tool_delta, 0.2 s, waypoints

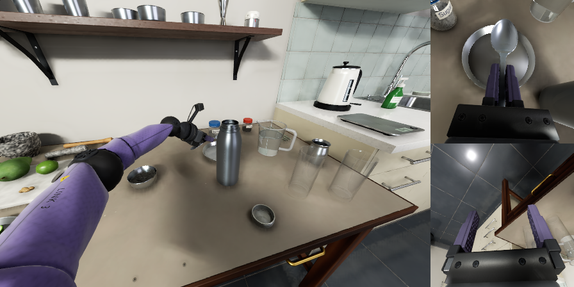R 321 124 2, 0 100 0, -87 0 50, 68. L -24 263 515, 65 52 55, 65 0 -76, 9. Camera 362, 0 48 87, 100 0 0

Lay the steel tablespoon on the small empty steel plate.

R500500500 L484499518500498500491
